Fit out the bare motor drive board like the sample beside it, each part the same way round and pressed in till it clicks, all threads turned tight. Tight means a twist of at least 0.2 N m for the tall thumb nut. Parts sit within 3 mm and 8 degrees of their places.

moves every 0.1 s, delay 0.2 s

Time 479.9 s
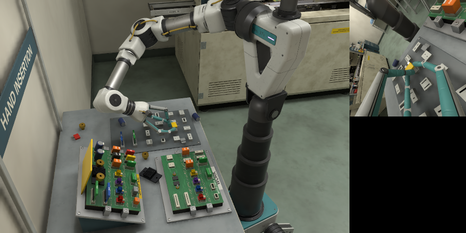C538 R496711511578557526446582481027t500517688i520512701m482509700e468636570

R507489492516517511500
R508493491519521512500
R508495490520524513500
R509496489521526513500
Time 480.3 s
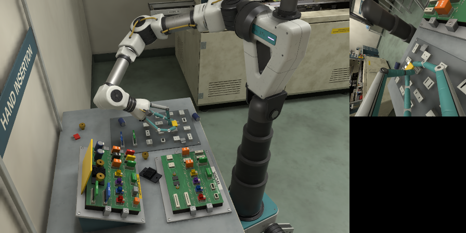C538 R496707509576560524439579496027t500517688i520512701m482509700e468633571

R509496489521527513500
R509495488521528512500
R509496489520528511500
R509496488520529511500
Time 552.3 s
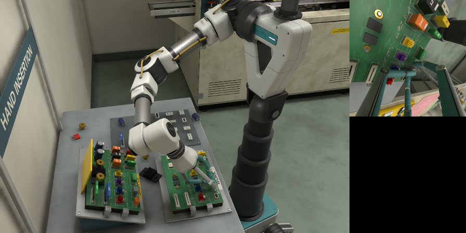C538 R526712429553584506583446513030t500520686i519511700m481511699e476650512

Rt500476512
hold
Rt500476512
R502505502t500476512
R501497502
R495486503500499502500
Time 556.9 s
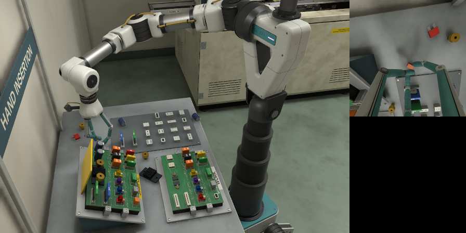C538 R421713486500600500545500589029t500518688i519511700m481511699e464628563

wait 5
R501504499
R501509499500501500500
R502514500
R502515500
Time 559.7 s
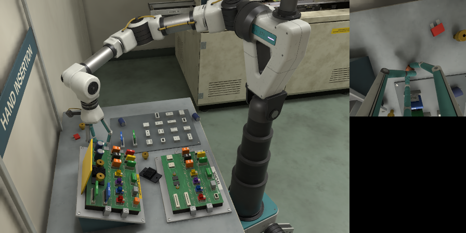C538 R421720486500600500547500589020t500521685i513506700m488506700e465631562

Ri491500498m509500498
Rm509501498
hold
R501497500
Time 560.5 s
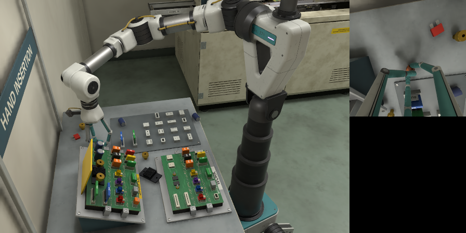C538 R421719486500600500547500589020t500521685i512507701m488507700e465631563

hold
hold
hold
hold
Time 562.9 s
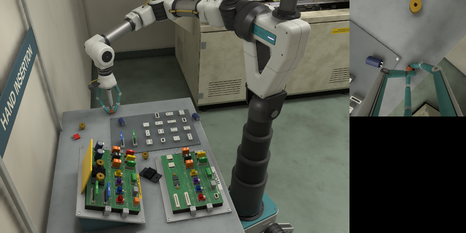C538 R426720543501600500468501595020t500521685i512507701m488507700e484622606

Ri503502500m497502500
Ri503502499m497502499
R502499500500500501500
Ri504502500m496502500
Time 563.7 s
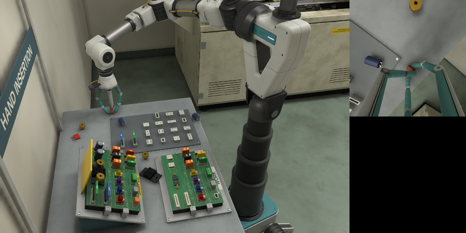C538 R426720543500600500468500595028t500521685i517510700m483510700e484622606

R501498499
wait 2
R501485499501503500500
R501474499502507501500
R502473498504515502500e497490499
R503482497507523503500
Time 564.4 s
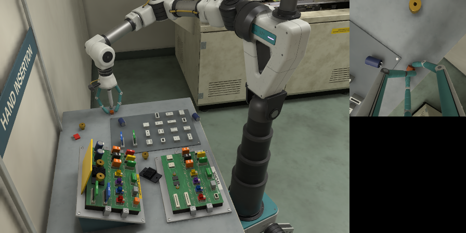C538 R426719543500600500470500595031t500521685i519511700m481511700e484622606

R503491496509530504500
R502496495509533505500
R503498496509534507500
R502498497509534508500
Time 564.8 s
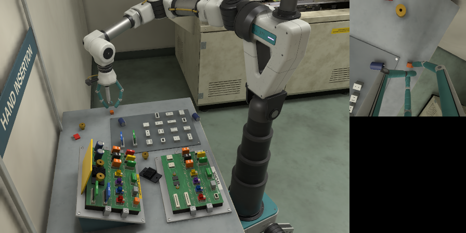C538 R426713543498600508494492600031t500521685i519511700m481511700e483619605

R503497496509534509500
R502498495508534510500
R502498495508534511500
R503498496507534512500
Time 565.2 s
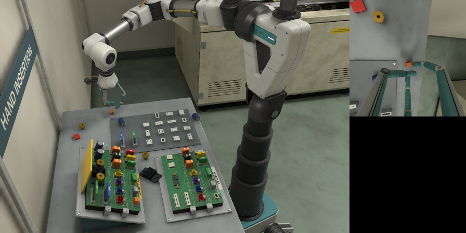C538 R426713543494598517528485595031t500521685i519511700m481511700e480620601

R503498496507534513500
R503498496507534514500
R502498496507533514500
R502498496507533515500
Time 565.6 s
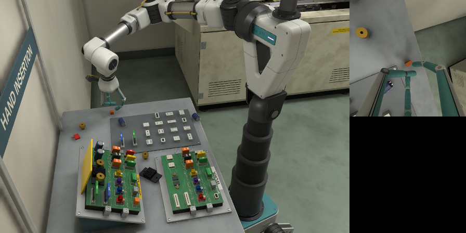C538 R426712542490595529566484573031t500521685i519511700m481511700e477622597

R502498496506532516500
R503499496506532517500e491504483
R503499496506531519500
R503499496506531519500
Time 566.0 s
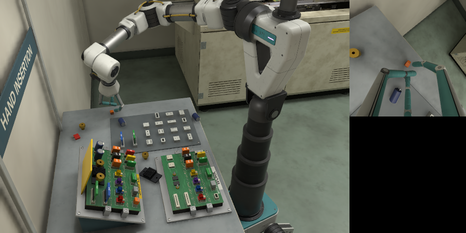C538 R426712542487591540590493544031t500521685i519511700m481511700e474624591

R502498496505530520500
R502498497505530521500
R502498496504529522500
R502499496504529523500
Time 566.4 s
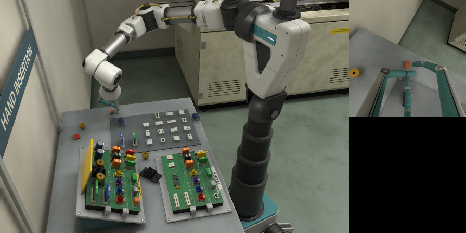C538 R426712542484585550599512511031t500521685i519511700m481511700e471626586

R502499496504528523500e493504481
R503499497504528524500e491497479
R503499496504527524500e489491477
R502499496503526525500e489489476
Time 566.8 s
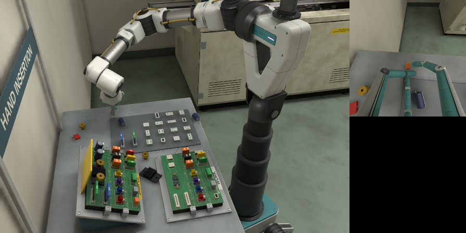C538 R426711541481579559592536482031t500521685i519511700m481511700e470629580

R502499496503524525500e489488475
R502499497503523525500e490487476
R502499498502521524500e491487477
R502499498502519523500e491486475
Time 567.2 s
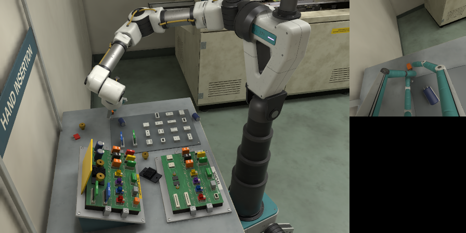C538 R427711541478571567570559460031t500521685i519511700m481511700e466625572

R502499498502517522500e493489478
R502499498502516520500e494491478
R502498498501515519500e495492480
R502499499501513517500e496494482
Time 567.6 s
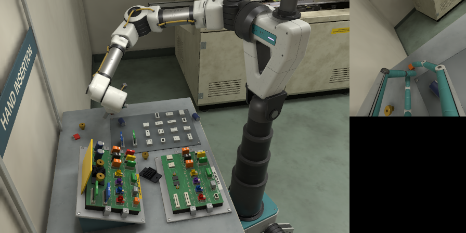C538 R427711540476564573543575450031t500521685i519511700m481511700e463621564

R500504501501510514500
R500510504501507510500
R500510504
hold
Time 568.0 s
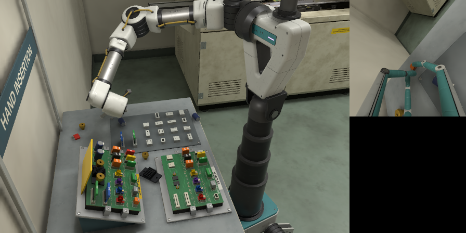C538 R427711541475558577522581446031t500521685i519511700m481511700e462619558

hold
R501499500
hold
hold
hold
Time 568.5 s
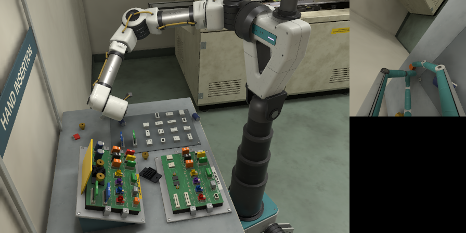C538 R426713542475557578518582446031t500521685i519511700m481511700e462621557

Rt500494504i499499500m502499500
hold
hold
Rt500498501
hold
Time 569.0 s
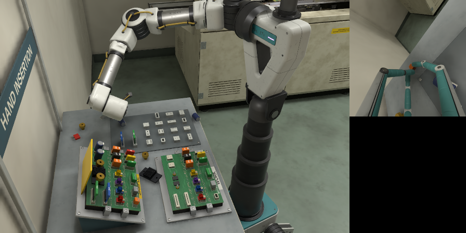C538 R426713542475557578518582446025t500516689i518510700m483510699e462621557

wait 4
R502503502500496501500
R502507504499491501500e501499508
R503511507499488501500e501497510
R503512508499487500500e502499513
R502511507e502501510
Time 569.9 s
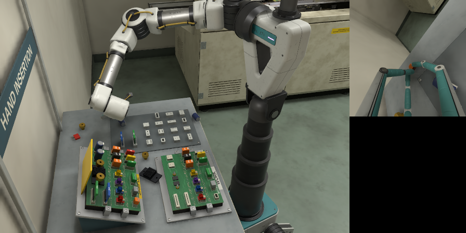C538 R426714542472557577519582446024t500515689i518510700m483510699e462621558

R501509505500494500500
hold
hold
R501499500500500500500
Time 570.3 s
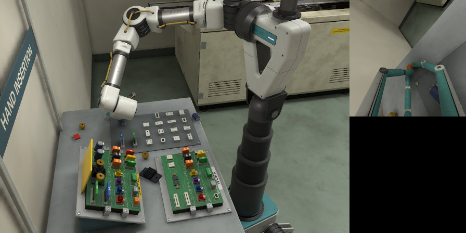C538 R426718544464558573525582448024t500515689i518510700m483510699e462621561

hold
hold
Ri494497500m505497500
hold
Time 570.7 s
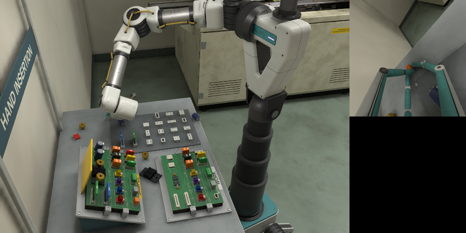C538 R426719545463558573526582448024t500515689i518510700m483510699e462621561

Ri494497500m505497500
Ri496498500m504497500
Ri493497499m506497500
Ri492496498
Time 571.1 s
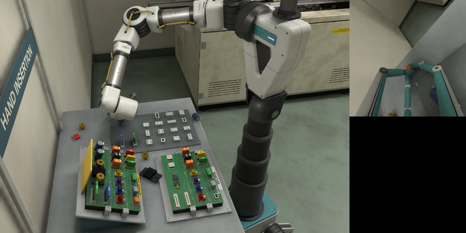C538 R426719545463558573526582448017t500515689i513507700m487507700e463621561

Ri490496497m508498499
Ri489498497m511498497
Ri489500497m512499497
Ri489502497m512501497
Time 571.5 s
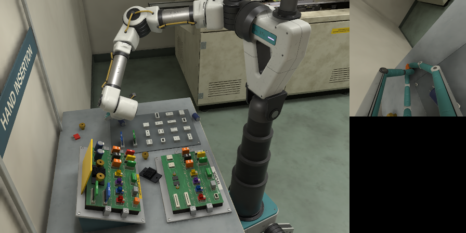C538 R425719545463558573526582448015t500515689i511504700m487506701e463621561

hold
hold
R502495500
R502491500
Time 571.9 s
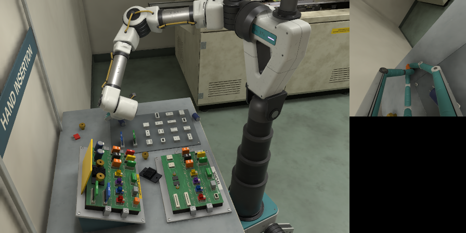C538 R425719545463558573526582448015t500515689i511506700m488507701e463621561

R502488500
R501487499
R501490499
hold
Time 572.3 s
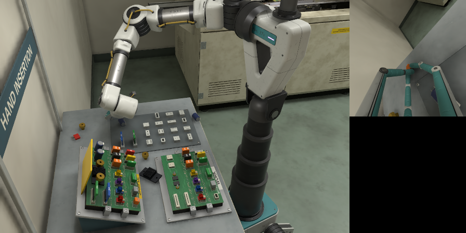C538 R426717545463558573526582448016t500515689i511506700m488508701e463620562

hold
hold
hold
hold
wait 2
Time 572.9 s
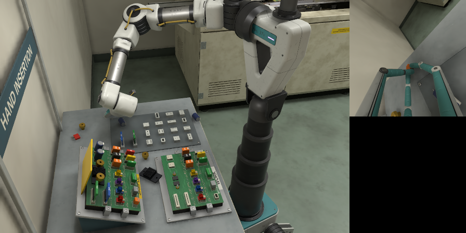C538 R426715545463558573526582448016t500515689i511506700m488508701e462619562

R502482499
R504467496500500499500
R516461481498498492500
R530468464496496485500e497480493
R541478449494493479500e495479480
R547485440494492476500e494482472
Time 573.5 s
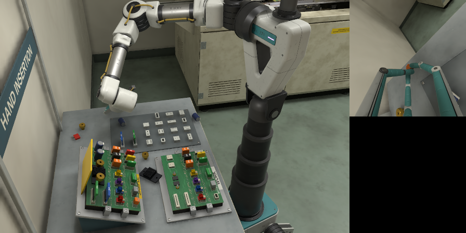C538 R426710544463558573526581448016t500515689i511506700m488508701e462615564

R549488438493491475500e495481467
R551490437492491475500e495486468
R550490437491490475500e497492471
R551492438490490475500e498501474
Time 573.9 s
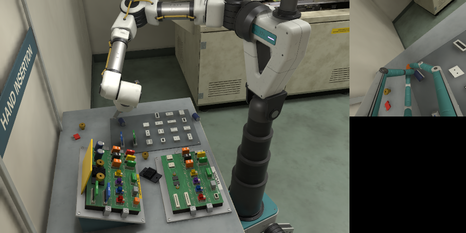C538 R441703526474571565550568447016t500515689i511506700m488508701e461609556

R550491438490489476500
R550492438489489477500
R550492437488489477500
R550493438488488477500
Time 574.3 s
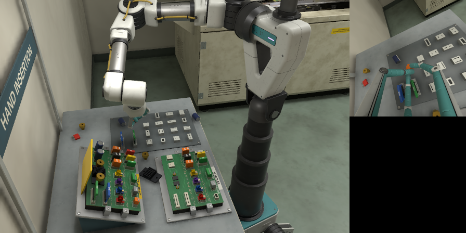C538 R458701505488582556572546448016t500515689i511506700m488508701e460607546

R550492438487488478500
R550493438487487478500
R550493438486487479500
R549493438485487479500
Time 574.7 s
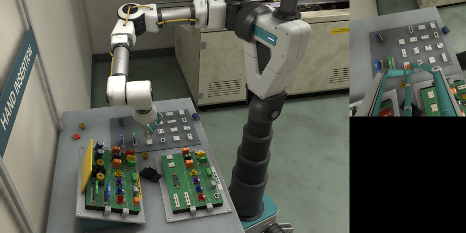C538 R475700485503590544587519455016t500515689i511506700m488508701e460611537

R549493438484487480500
R550494438484488481500
R550494438483488482500
R551494438482487482500
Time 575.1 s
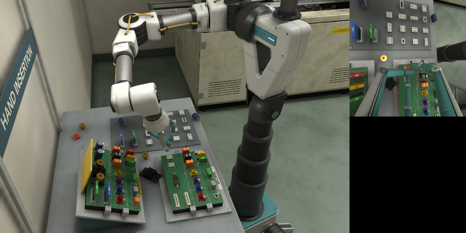C538 R492698464519593532594492467016t500515689i511506700m488508701e462616527

R550494438481487482500
R550495438481487483500
R550495438481488483500
R548497440481489485500
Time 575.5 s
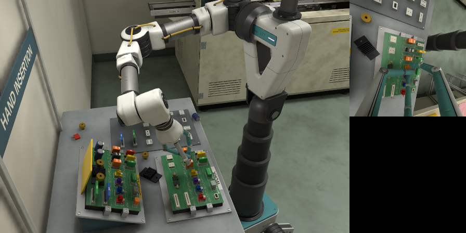C538 R508696444535592519593468484016t500515689i511506700m488508701e465623517

R539509452484491488500
R528523466488493492500
R516532481492496495500
R508533491
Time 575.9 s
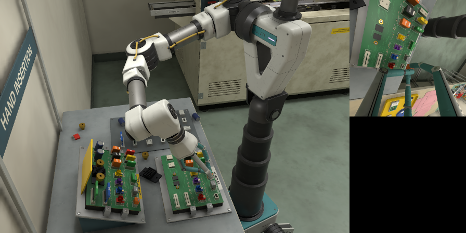C538 R523695426547588508588452502016t500515689i511506700m488508701e471631506

R504524497498500499500
hold
hold
hold
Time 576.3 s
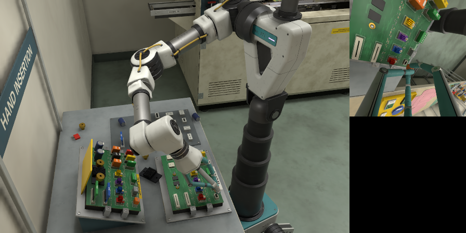C538 R529705419553585503584447511016t500515689i511506700m488508701e475639505

hold
hold
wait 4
R503499500499500506500
R505498500498500512500
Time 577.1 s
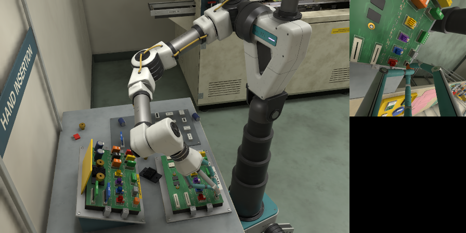C538 R529707419553585503584447510016t500515689i511506700m488508701e475639505

R507497500497500517500
R508497500497500519500
R508497500497500520500
R507498501497500519500
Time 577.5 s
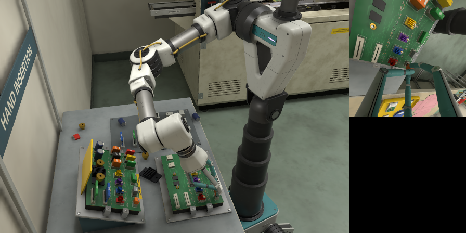C538 R529707419542591500590459511016t500515689i511506700m488508701e474636504

R505500500498500514500
R503502501
R502503500
hold
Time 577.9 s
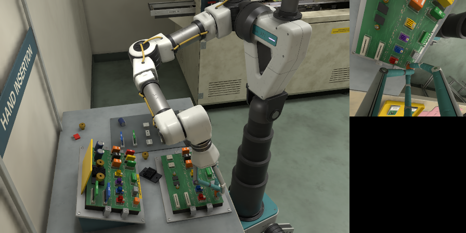C538 R530707419524597497596477513016t500515689i511506700m488508701e473629501

R503501500
R504500500
R504500500
R504500500
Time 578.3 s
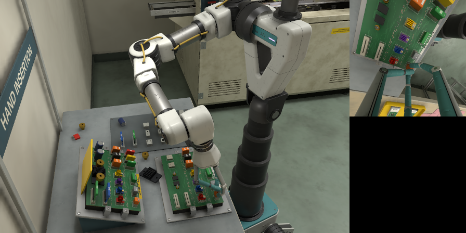C538 R530708419523597497597478512016t500515689i511506700m488508701e473628500

hold
R502500500500500499500
R499501499501500494500
R496502499502500488500
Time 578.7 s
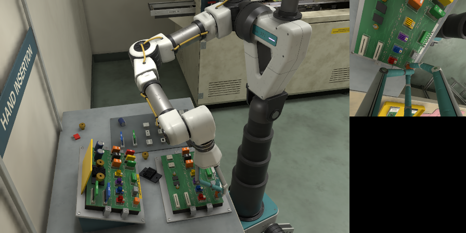C538 R531708419523597497597478513016t500515689i511506700m488508701e474628500

R494503499503500483500
R493503498503500481500
R492504498503500479500
R492504498503501480500
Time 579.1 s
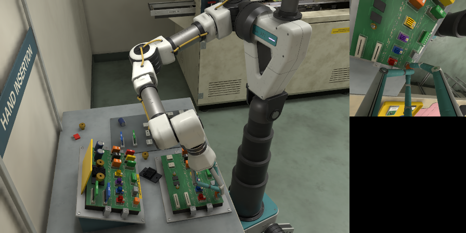C538 R530708419535594500593466512016t500515689i511506700m488508701e474632502

hold
R499501499501500495500
hold
hold
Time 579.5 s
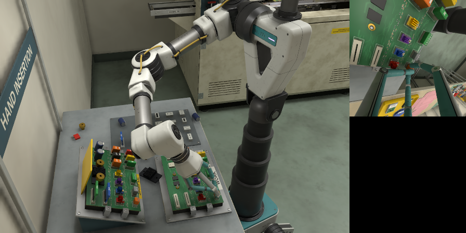C538 R528709419552585502585448510016t500515689i511507700m488508701e475640505

hold
hold
hold
R501500500
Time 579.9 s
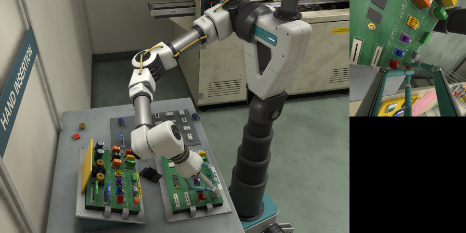C538 R529709419552586503585448510016t500515689i511507700m488508701e475640504

R501501500
R501502500
R501502500
hold
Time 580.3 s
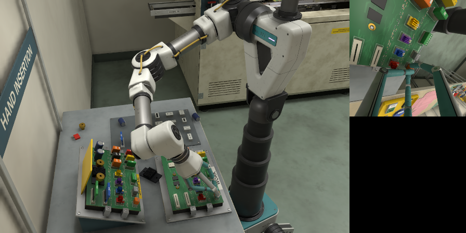C538 R528709419552586503585448510016t500515689i511507700m488508701e475640504

hold
R501500499
hold
hold
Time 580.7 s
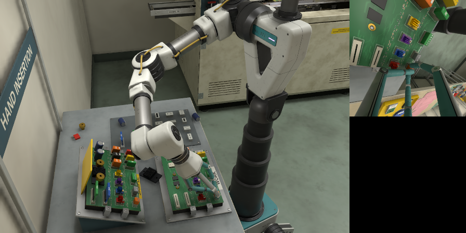C538 R528710419552586503585448510016t500515689i511507700m488508701e475640504

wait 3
R501501500
hold
hold
Ri506503500m496502500
